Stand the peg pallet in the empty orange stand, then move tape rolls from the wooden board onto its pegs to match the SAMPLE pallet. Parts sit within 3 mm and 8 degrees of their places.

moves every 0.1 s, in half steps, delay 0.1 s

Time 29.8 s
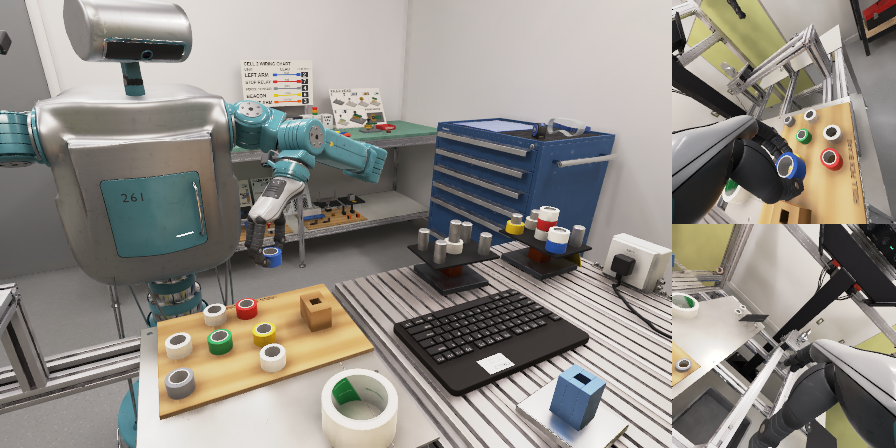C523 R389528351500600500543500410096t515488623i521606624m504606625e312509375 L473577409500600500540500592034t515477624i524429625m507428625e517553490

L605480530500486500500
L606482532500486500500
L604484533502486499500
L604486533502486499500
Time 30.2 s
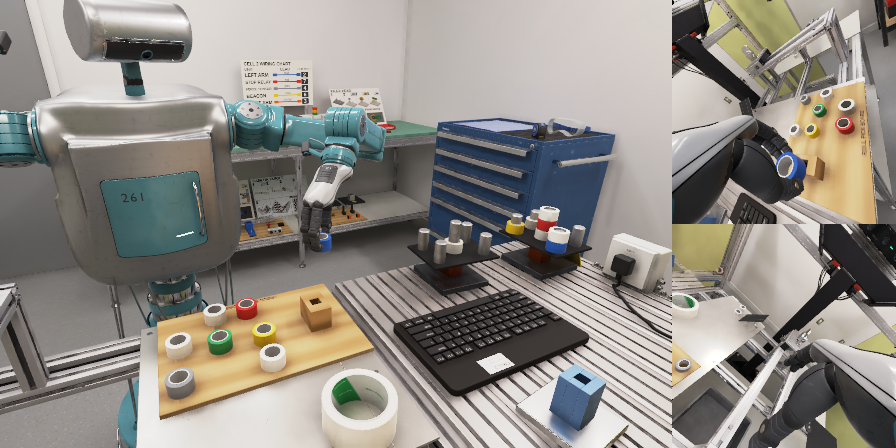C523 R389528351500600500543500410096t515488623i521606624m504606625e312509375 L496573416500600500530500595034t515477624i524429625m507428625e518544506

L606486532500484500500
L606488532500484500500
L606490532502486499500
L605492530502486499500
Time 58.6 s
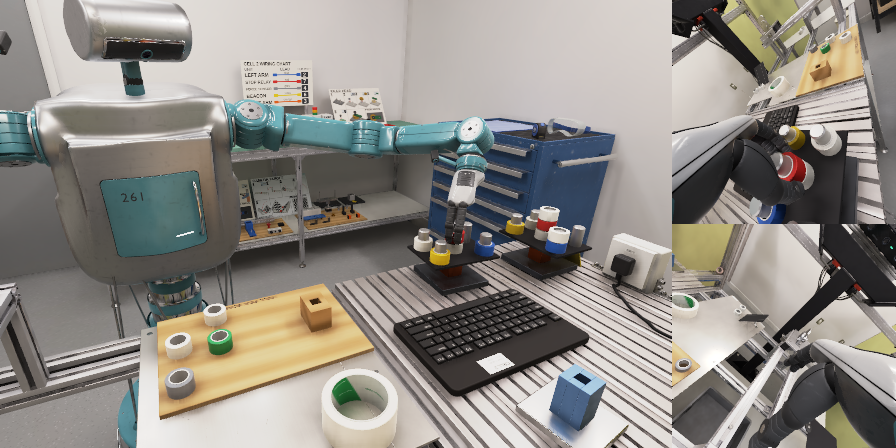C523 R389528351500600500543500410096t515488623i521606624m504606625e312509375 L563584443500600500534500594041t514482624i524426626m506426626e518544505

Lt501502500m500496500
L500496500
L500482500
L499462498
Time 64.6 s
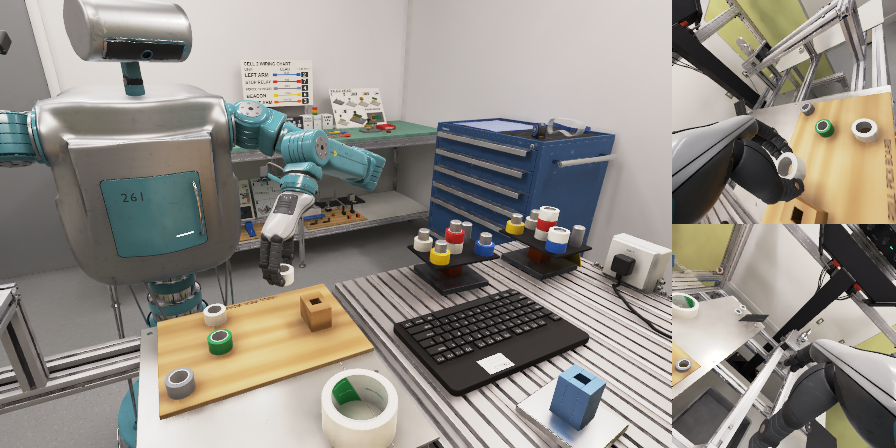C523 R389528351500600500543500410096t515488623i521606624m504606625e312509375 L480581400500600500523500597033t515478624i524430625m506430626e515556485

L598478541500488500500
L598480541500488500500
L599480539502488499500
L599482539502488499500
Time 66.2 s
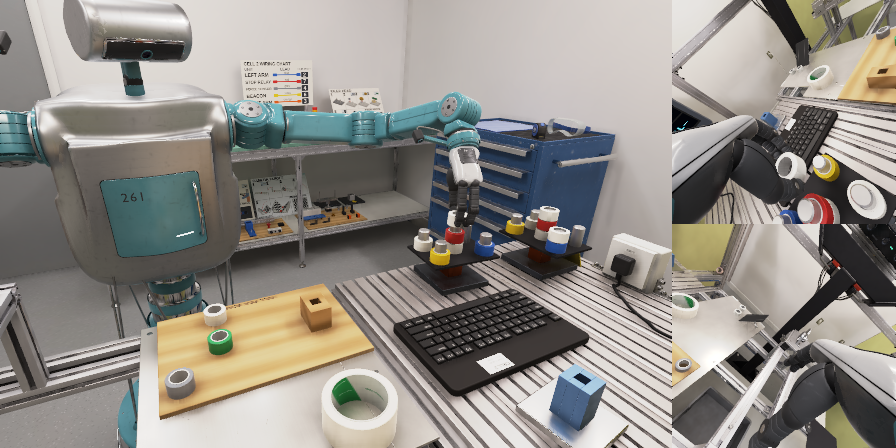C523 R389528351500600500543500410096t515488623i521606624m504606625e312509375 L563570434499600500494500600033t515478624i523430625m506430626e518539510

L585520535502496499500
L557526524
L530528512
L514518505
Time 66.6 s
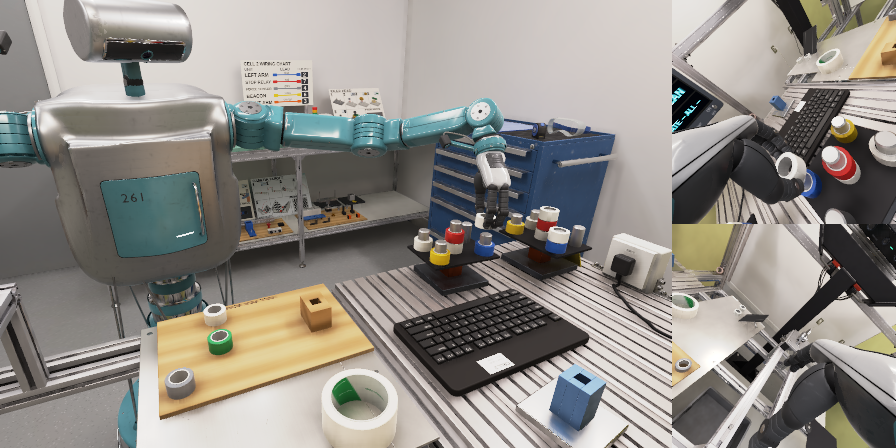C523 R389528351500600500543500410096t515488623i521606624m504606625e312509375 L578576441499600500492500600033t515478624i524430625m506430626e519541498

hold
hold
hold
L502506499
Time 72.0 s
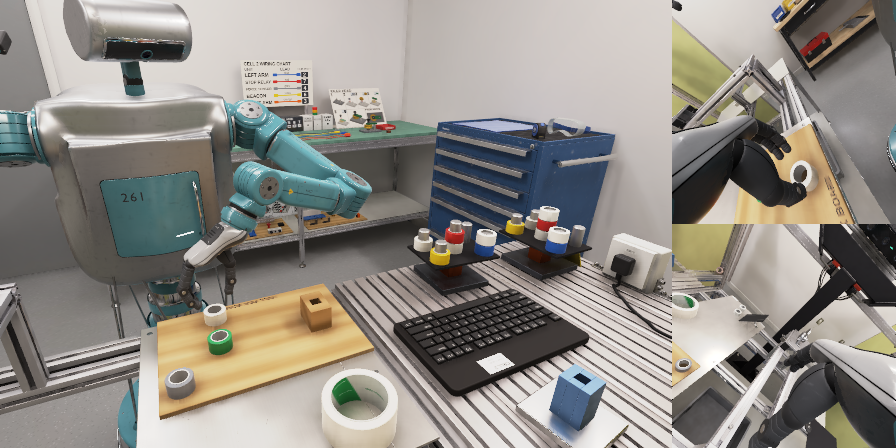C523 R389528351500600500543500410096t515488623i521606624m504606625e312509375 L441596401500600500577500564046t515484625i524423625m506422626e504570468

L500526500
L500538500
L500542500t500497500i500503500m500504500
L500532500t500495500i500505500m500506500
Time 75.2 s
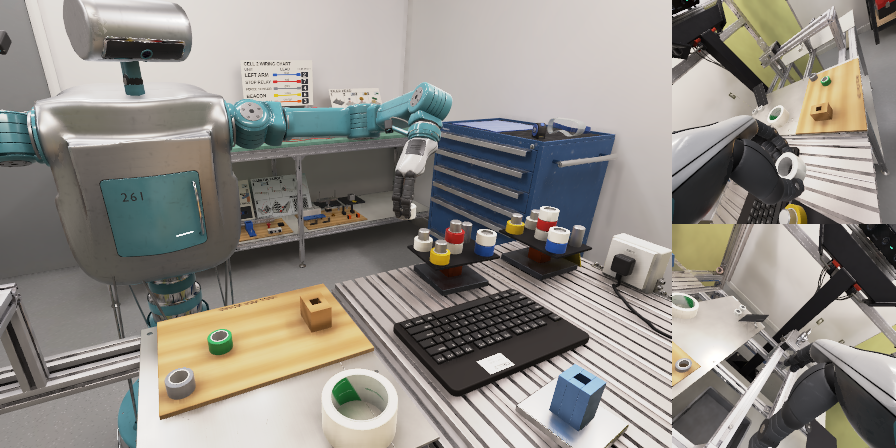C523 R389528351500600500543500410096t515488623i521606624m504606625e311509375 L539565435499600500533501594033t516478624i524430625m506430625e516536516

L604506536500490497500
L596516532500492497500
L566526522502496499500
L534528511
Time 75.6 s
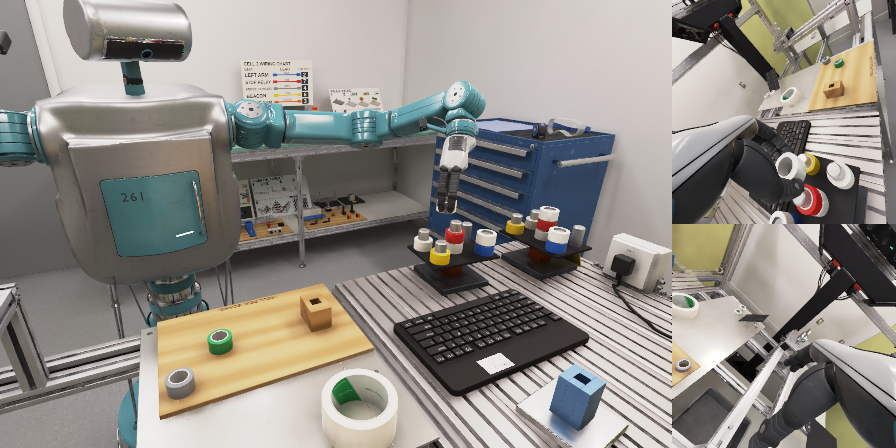C523 R389528351500600500543500410096t515488623i521606624m504606625e311509375 L560567443499600499526501596033t516478624i524430625m506430625e518540507

L514518505
L504508499
Lt499486497
hold
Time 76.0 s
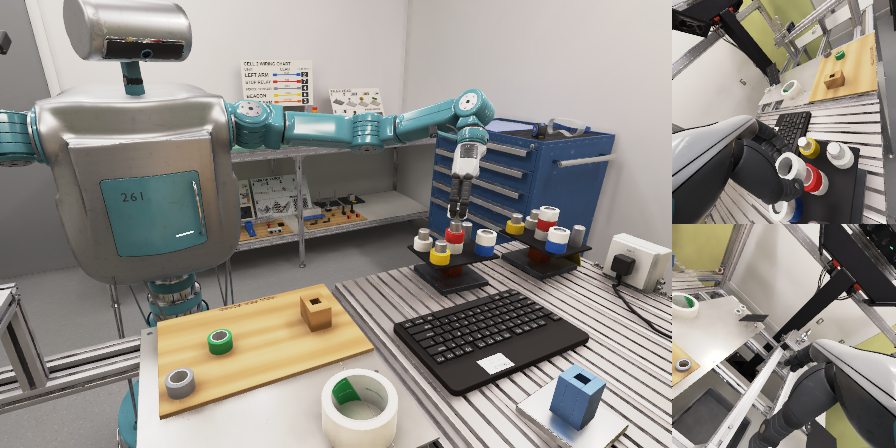C523 R389528351500600500543500410096t515488623i521606624m504606625e311509375 L563570444500600500527500596033t515478624i524430625m506430625e518541506

hold
L499504498
L499512498e499496508
L499518498
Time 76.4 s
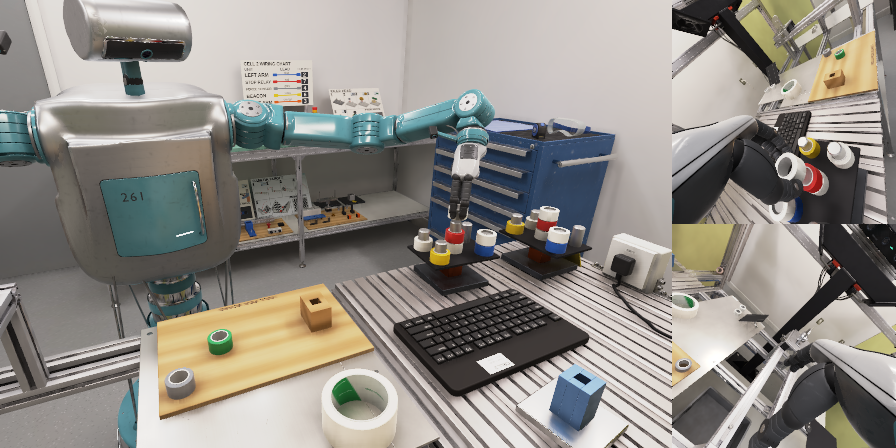C523 R389528351500600500543500410096t515488623i521606624m504606625e312509375 L563571443500600500527500596033t514478624i524430625m506430625e518540507

L500522500
L500528500
L500530500t501490498i499505499m500506498
L500520500t500497500i500502500m500502500
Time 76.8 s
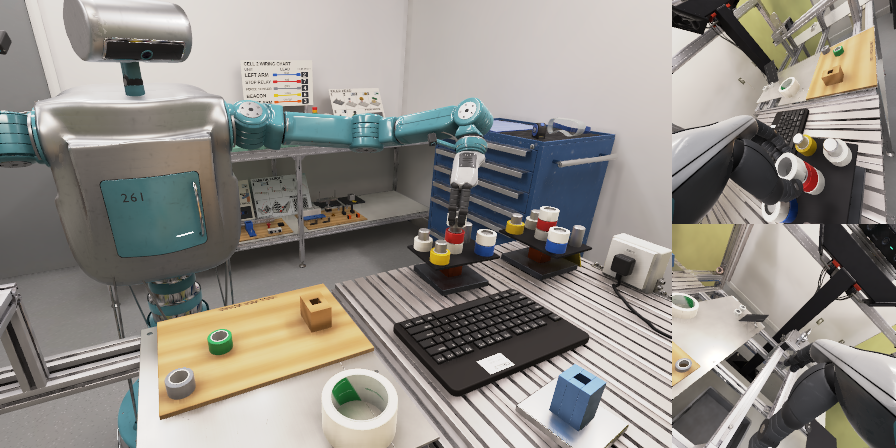C523 R389528351500600500543500410096t515488623i521606624m504606625e312509375 L563576443500600500526500596033t514478624i524430625m506430625e518541508

Lt500501500i500499500m500499500
L500502500t500501500i500498500m500498500
Lt500501500i500498500m500498500
Lt500502500i500497500m500498500
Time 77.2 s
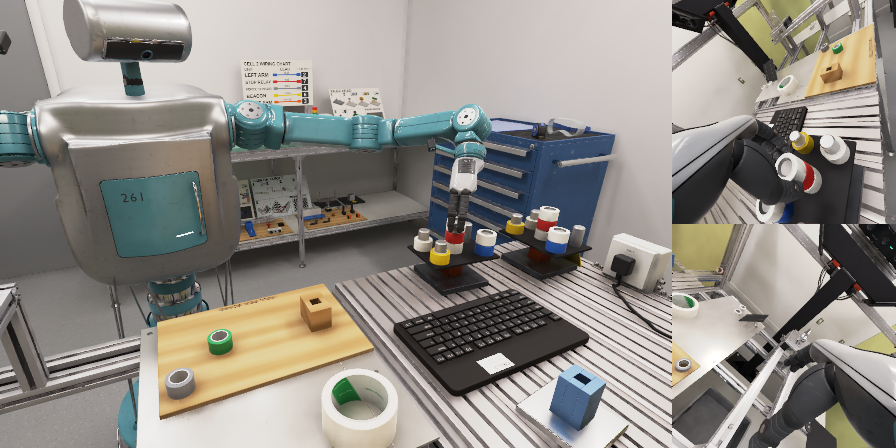C523 R389528351500600500543500410096t515488623i521606624m504606625e312509375 L563578443500600500526500596037t514480624i524429625m506428626e518541508

Lt500505500i500494500m500494500
hold
Lt501502500
L500498500
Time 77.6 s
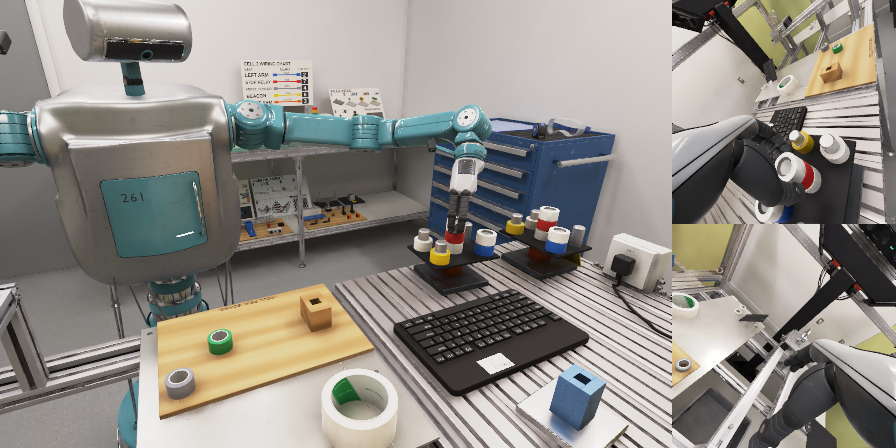C523 R389528351500600500543500410096t515488623i521606624m504606625e312509375 L563578443500600500526500596047t514484624i524423625m506422626e518542508

L500486500
L500472500t500502500i500498500m500498500
L502450503t500508500i500492500m500493500
L503428508t500513500i500487500m500488500
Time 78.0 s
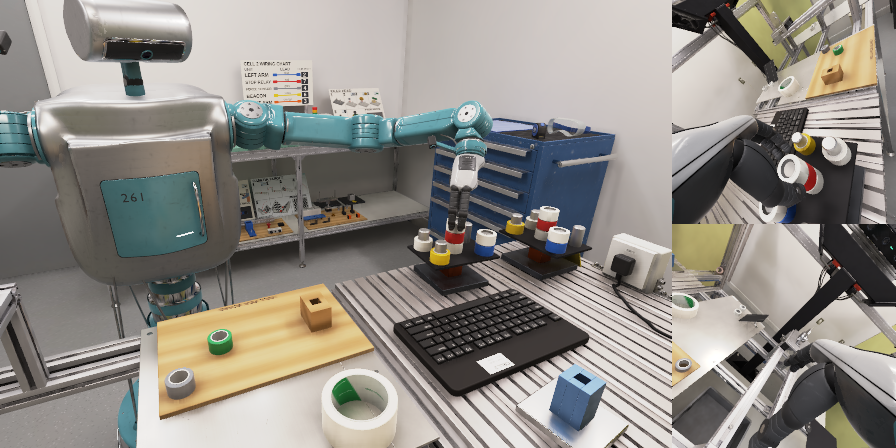C523 R389528351500600500543500410096t515488623i521606624m504606625e312509375 L563575443500600500526500596047t515484624i524422625m506421626e518541508

L506416521t500512500i500488500m500489500
L509416534
L510424543
L510434543
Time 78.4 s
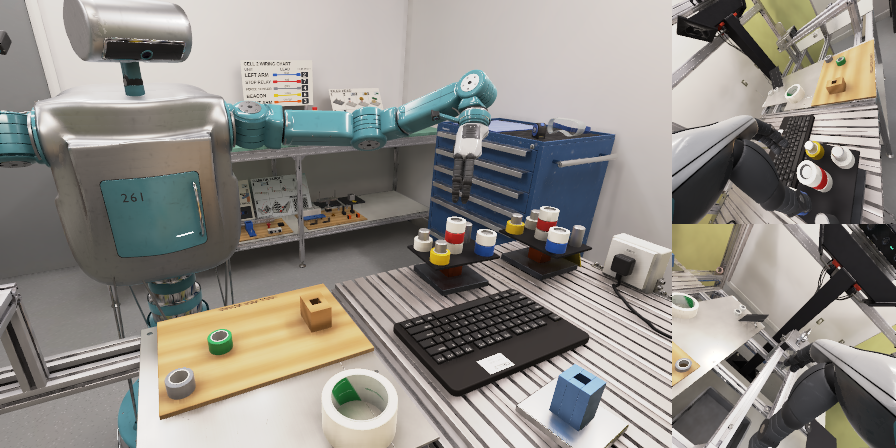C523 R389528351500600500543500410096t515488623i521606624m504606625e312509375 L564556449500600500526500596074t515498624i524409625m506409626e519535504

L509452534
L504470522
L503486510
hold
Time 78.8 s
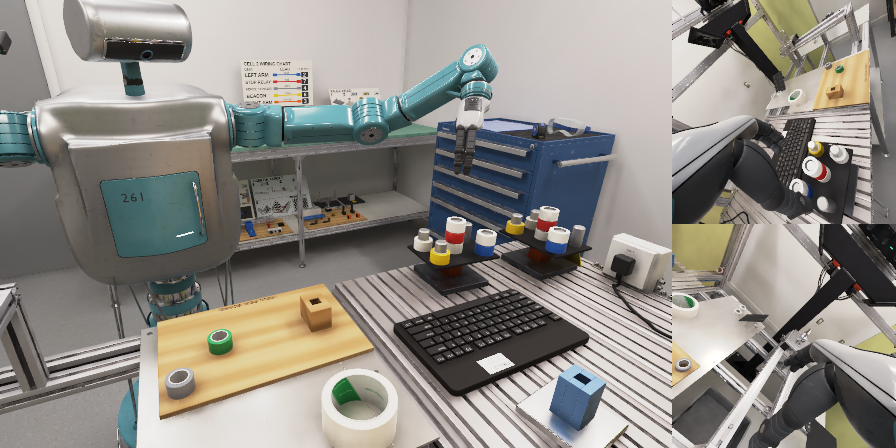C523 R389528351500600500543500410096t515488623i521606624m504606625e312509375 L566547455500600500526500596075t515498624i524408625m506409626e519532502

hold
hold
hold
hold
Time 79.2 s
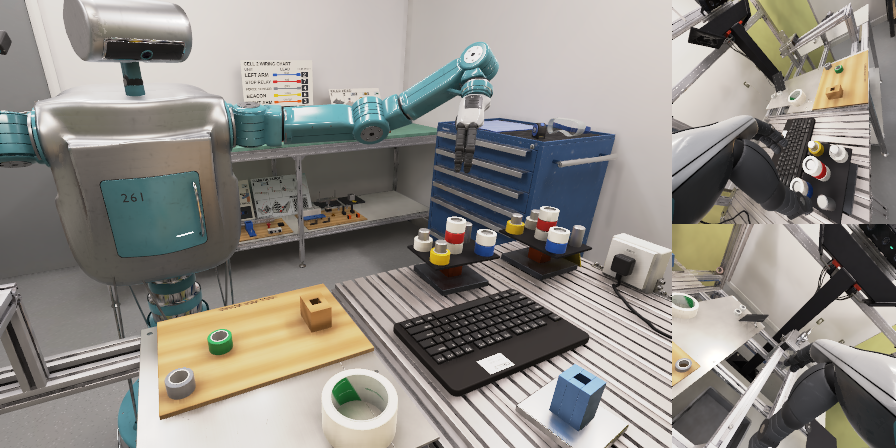C523 R389528351500600500543500410096t515488623i521606624m504606625e312509375 L566547455500600500526500596075t515498624i524408625m506409626e519532501

hold
hold
hold
hold
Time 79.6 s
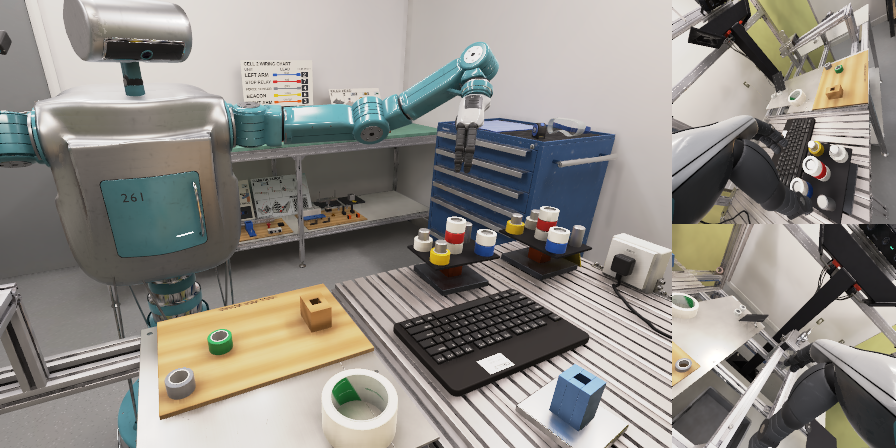C523 R389528351500600500543500410096t515488623i521606624m504606625e312509375 L566547455500600500526500596075t515498624i524408625m506409626e519532501

hold
hold
hold
hold
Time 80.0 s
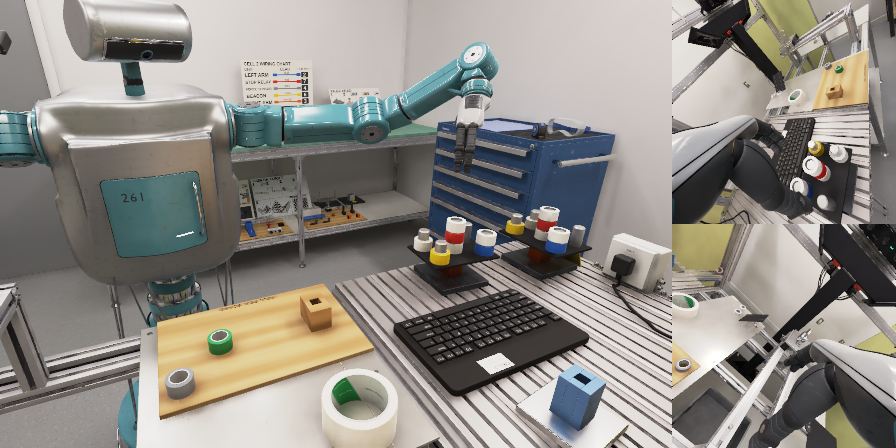C523 R389528351500600500543500410096t515488623i521606624m504606625e312509375 L566547455500600500526500596075t515498624i524408625m506409626e519532501

done
